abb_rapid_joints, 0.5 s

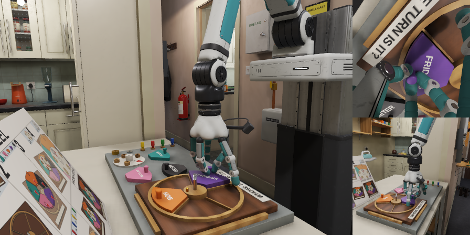R joints -17 48 113 0 20 27, 501 140 75, 0 0 -100, 99 -16 0, 7, tips 0 -10 146, 89 -29 145, 7 10 146, -7 10 146, -90 -29 145. Torso joints 838. Base. Camera 827 670 319, -39 -90 -16, -92 40 -3
MoveAbsJ [-17.5,47.5,112.5,0.1,19.9,26.6], vmax, fine, tool0;
g_MoveTo 7.2;
Set_thumb [0.0,-10.0,146.1];
Set_index [88.9,-28.6,144.9];
Set_middle [6.9,10.0,146.4];
Set_ring [-7.3,10.3,146.2];
Set_little [-89.5,-29.1,145.2];
Set_torso [838.0];
Set_base [0.0,0.0,0.0];

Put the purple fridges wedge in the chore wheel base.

MoveAbsJ [-17.6,48.8,111.9,0.1,19.2,26.7], vmax, fine, tool0;
g_MoveTo 10.9;
Set_thumb [0.0,-12.2,146.6];
Set_index [88.6,-28.5,145.0];
Set_middle [8.2,11.4,146.7];
Set_ring [-8.7,11.7,146.7];
Set_little [-89.9,-29.4,145.0];
Set_base [0.0,-0.2,0.0];
